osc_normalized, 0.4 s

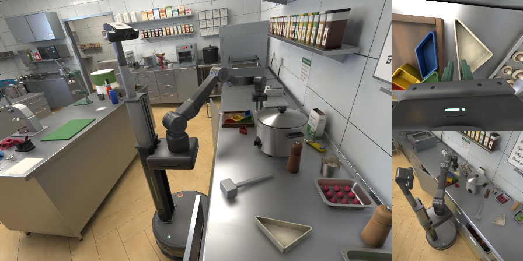R 625 459 85, 0 0 -100, 99 15 0, 20. Base. Camera 398 -993 715, -18 86 -48, 98 14 -11

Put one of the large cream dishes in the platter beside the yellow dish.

[0.006, -0.001, -0.026, 0.000, 0.000, 0.000, 0.64, 0.000, 0.000, 0.000]
